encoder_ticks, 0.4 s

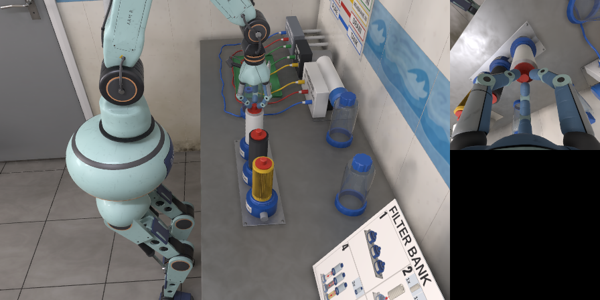R joints -7 7 127 -1 37 -14, 356 47 215, 2 1 -100, 93 36 3, 19, tips 0 -18 146, 15 9 146, -15 9 146. Torso joints 291. Base. Camera 248 -941 931, 1 74 -68, 100 -4 -3
1967,2130,3496,2042,2474,1890,19,0,-18,146,15,9,146,-15,9,146,291,0,0,2048

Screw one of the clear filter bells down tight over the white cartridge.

1869,2105,3425,2037,2580,1618,73,0,-45,146,39,23,146,-39,23,146,291,0,0,2048
